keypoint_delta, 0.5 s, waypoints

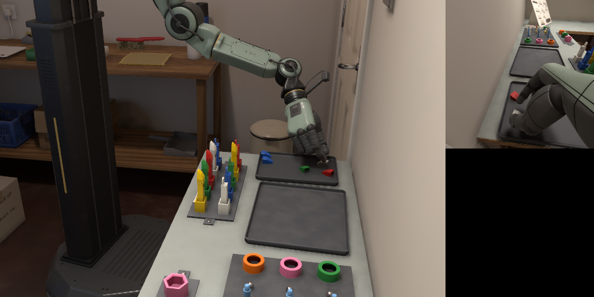R 286 572 1200, 51 84 -18, -34 0 -94, 13, tips 19 34 148, 21 79 150, 8 53 89, -13 48 79. Base. Camera 617, 0 42 91, 100 -1 0

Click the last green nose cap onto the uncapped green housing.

R503481468468514558496514546t500500500i500499500m500500500r500500500 B500500500
